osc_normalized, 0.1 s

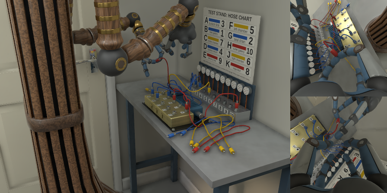R 498 58 1141, 17 58 -79, 96 10 28, 52, tips 0 -36 179, 36 0 179, 0 36 179, -36 0 179. L 438 174 1051, 18 -68 -71, -97 -25 0, 0, tips 0 10 161, 116 0 176, 0 -9 159, -116 0 177. Camera -202 -1204 1485, 35 86 -38, 92 -39 -3

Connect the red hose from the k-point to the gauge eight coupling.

[-0.019, 0.004, 0.012, 0.040, -0.025, 0.107, 0.46, 0.000, 0.000, 0.000, 0.000, 0.000, 0.000, 0.000, 0.000, 0.000, 0.000, 0.000, 0.000, 0.002, 0.002, -0.001, 0.000, 0.000, 0.000, 1.00, 0.000, 0.000, 0.000, 0.000, 0.000, 0.000, 0.000, 0.000, 0.000, 0.000, 0.000, 0.000]
